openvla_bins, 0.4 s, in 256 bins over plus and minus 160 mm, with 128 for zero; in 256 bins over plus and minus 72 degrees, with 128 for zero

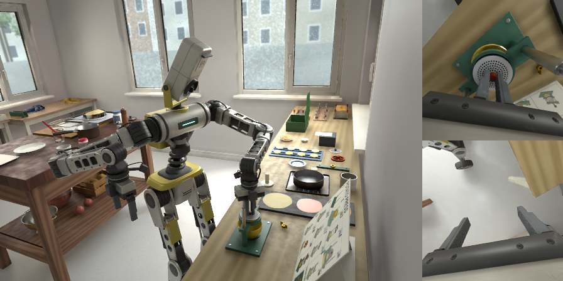R -288 237 967, 7 94 35, 71 20 -68, 95. L 158 291 1170, 7 94 34, 97 -14 21, 13. Base. Camera 807, -6 -94 -35

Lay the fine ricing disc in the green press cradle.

128 128 128 128 128 128 221 128 137 131 128 128 128 0 128 128 128
